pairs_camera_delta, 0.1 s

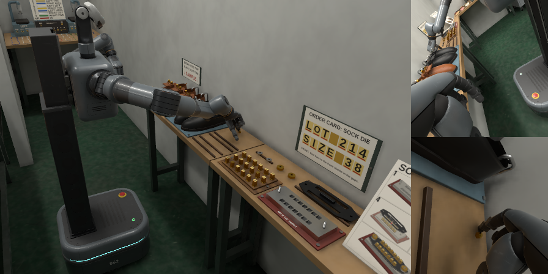R 163 -20 1519, 45 85 28, 26 -42 87, 71, tips 17 -13 122, 29 106 124, 6 44 75, -13 40 66. L -547 -355 1892, -2 87 48, -64 -38 67, 45, tips 17 -4 124, 27 -88 125, 6 -44 75, -13 -40 66. Base. Camera 1485, 3 -88 -48

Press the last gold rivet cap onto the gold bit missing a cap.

R: position x=+0 y=+0 z=+0 grip=-1 thumb thumb_x=+0 thumb_y=+0 thumb_z=+0 index index_x=-1 index_y=+0 index_z=+0 middle middle_x=+0 middle_y=+0 middle_z=+0 ring ring_x=+0 ring_y=+0 ring_z=-1 | L: grip=-1 thumb thumb_x=+0 thumb_y=+0 thumb_z=+0 index index_x=+0 index_y=+0 index_z=+0 middle middle_x=+0 middle_y=+0 middle_z=+0 ring ring_x=+0 ring_y=+0 ring_z=+0 | base forward=+0 left=+0 turn_left=+0.0
